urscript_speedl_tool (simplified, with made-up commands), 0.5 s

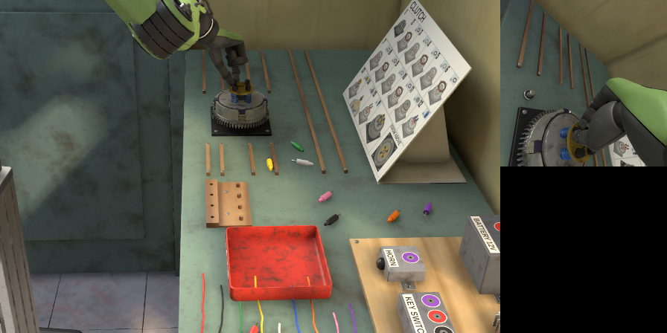R -17 705 1530, 34 93 -15, 50 -4 86, 0, tips 17 36 124, 16 57 125, 6 44 66, -10 41 58. Base. Camera 814, 2 53 85, 100 -3 0

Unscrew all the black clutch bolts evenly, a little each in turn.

speedl(in_tool([0.001, -0.001, 0.001, -0.19, -0.15, -0.42]), a=5)
rq_move(255)
set_thumb([-0.001, -0.002, 0.001])
set_index([-0.001, 0.002, 0.002])
set_middle([0.000, 0.002, -0.004])
set_ring([0.000, 0.002, -0.002])
set_base([0.000, 0.000, 0.000])
